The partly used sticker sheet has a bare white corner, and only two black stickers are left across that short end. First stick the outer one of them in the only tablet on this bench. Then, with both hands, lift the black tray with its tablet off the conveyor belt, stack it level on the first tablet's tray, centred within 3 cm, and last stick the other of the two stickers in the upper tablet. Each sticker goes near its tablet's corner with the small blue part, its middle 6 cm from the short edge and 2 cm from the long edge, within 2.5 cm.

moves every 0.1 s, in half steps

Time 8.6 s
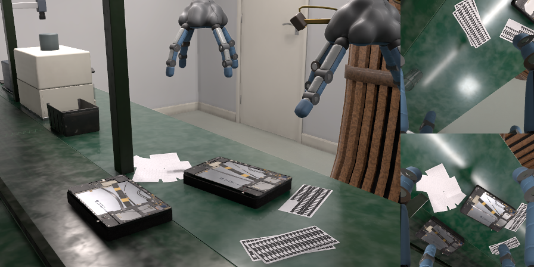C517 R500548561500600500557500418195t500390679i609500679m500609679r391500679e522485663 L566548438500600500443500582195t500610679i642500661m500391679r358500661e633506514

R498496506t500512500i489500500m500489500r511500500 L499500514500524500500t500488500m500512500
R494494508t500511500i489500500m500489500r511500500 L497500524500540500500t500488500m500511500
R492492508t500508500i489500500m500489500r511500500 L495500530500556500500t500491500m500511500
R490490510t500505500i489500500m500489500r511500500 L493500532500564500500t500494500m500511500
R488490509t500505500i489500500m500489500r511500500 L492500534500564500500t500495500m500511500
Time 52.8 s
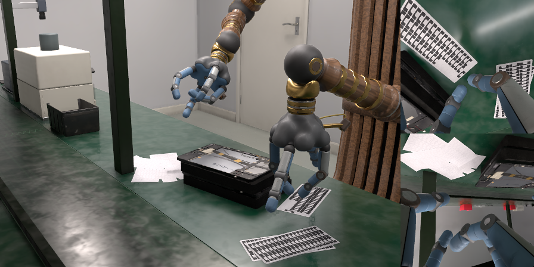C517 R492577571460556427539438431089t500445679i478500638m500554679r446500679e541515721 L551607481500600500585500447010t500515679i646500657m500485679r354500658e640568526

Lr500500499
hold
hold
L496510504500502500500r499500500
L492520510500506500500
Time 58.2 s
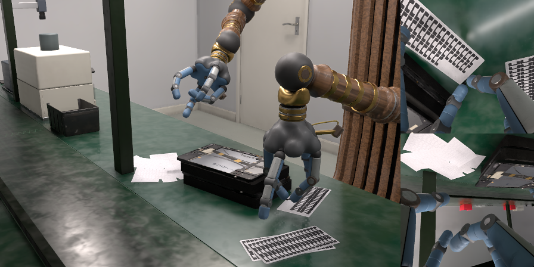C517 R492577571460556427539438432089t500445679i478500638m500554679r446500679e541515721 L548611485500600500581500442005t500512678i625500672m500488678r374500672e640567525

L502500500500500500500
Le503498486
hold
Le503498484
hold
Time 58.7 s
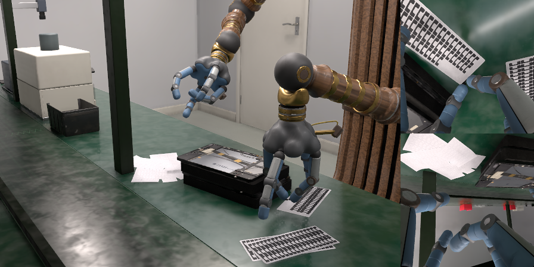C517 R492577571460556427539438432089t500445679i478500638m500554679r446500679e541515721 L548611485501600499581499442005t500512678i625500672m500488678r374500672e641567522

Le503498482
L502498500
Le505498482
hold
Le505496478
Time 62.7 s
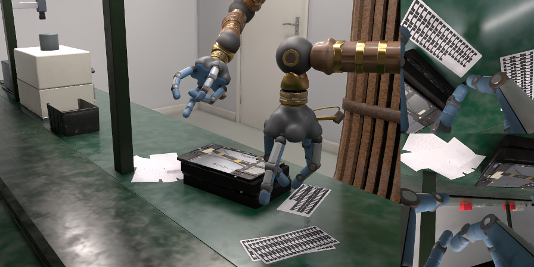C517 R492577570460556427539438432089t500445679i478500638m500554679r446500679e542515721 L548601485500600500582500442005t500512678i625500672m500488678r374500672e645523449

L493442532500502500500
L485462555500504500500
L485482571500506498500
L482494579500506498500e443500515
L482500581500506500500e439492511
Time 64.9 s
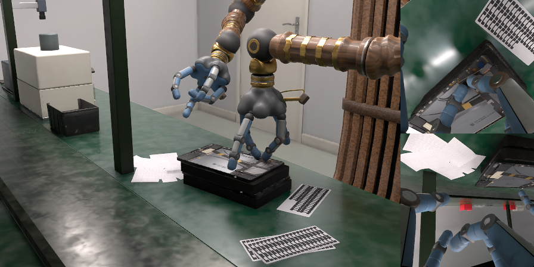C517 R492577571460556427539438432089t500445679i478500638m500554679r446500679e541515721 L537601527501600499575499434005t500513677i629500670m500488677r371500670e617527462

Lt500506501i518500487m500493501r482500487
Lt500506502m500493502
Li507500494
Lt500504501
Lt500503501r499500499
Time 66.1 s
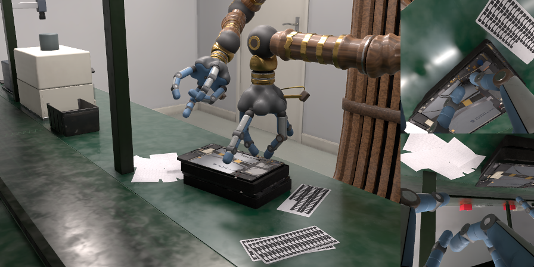C517 R492577571460556427539438432089t500445679i478500638m500554679r446500679e541515721 L537599527499600501575501434019t500520679i646500658m500481679r354500657e617527461

L496488510513500515500
L496496508513500515500
L498504506510500510500
L500510504
L502512500
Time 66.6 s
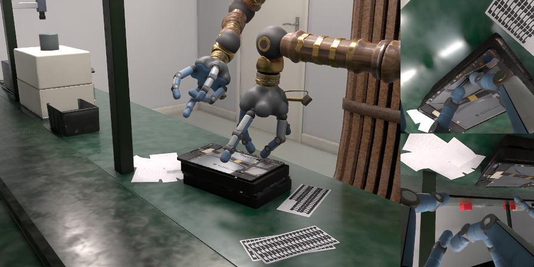C517 R492577571460556427539438432089t500445679i478500638m500554679r446500679e541515721 L535599529491599509575513435019t500519679i646500658m500481679r354500657e625530460

L504514498
L504514498
L506514498
L506516496
L506512496t500504502
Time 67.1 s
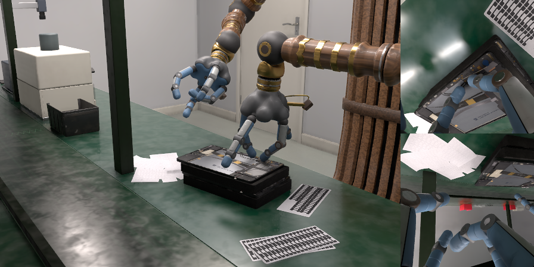C517 R492577571460556427539438432089t500445679i478500638m500554679r446500679e541515721 L536602529491599508575512435014t500514676i646500658m500481679r354500657e626531461

L506508498t500506503
L506506498t500508504
L506504496
L508504496t500510505
L508504496t500511506
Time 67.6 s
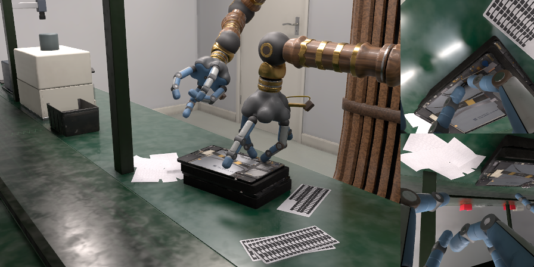C517 R492577571460556427539438432089t500445679i478500638m500554679r446500679e541515721 L536602528490599508575513435013t500514676i646500658m500481679r354500657e627531460

Lt500512506
Lt500513506
Lt500513506
Lt500514506
Lt500514506
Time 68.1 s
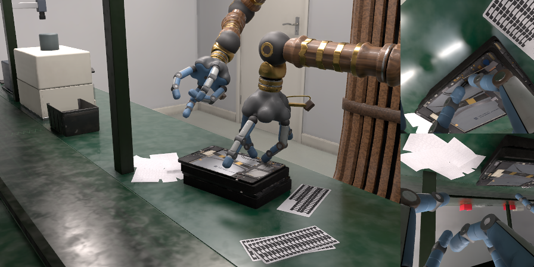C517 R492577571460556427539438432089t500445679i478500638m500554679r446500679e541515721 L536602528490599508575513435016t500517677i646500658m500481679r354500657e627531460

L506498498t500514507
L506478498t500514507
L510456496t500512505e495480486
L520434495t500501500
L534422494t500492496
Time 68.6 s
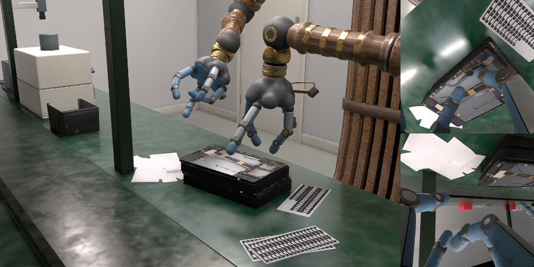C517 R492577570460556427539438432089t500445679i478500638m500554679r446500679e541515721 L539591527490599508575513435028t500529683i646500658m500481679r354500657e627527457

L546424494t500490496
L552428490t500493497
L554432490
L548440490
L538454494
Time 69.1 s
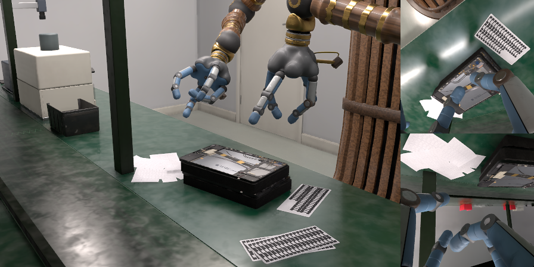C517 R492577571460556427539438432089t500445679i478500638m500554679r446500679e542515721 L552573525490599508575513435019t500520679i646500658m500481679r354500657e635523451

L524470497
L512486499
hold
hold
L502500498
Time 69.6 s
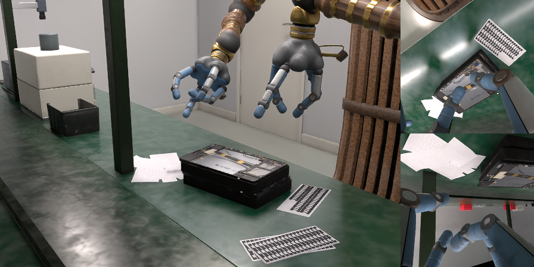C517 R492577571460556427539438432089t500445679i478500638m500554679r446500679e541515721 L554570525491599509575513435019t500520679i646500658m500481679r354500657e636522450

hold
hold
hold
hold
hold
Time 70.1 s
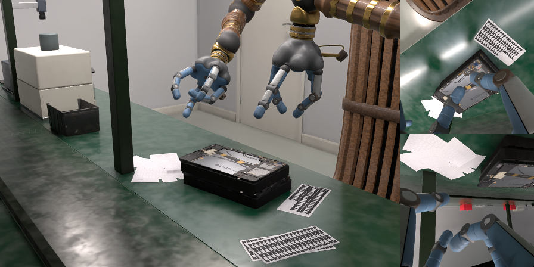C517 R492577571460556427539438432089t500445679i478500638m500554679r446500679e541515721 L554570525491599508575513435019t500520679i646500658m500481679r354500657e636522450

hold
hold
hold
hold
hold
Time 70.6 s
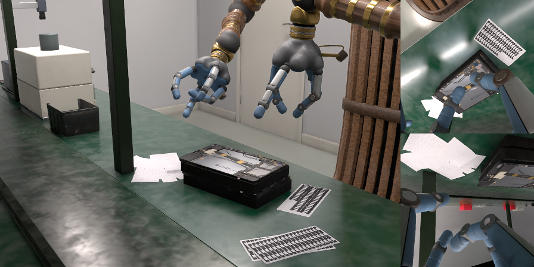C517 R492577571460556427539438432089t500445679i478500638m500554679r446500679e541515721 L554570525491599508575513435019t500520679i646500658m500481679r354500657e636522450

done
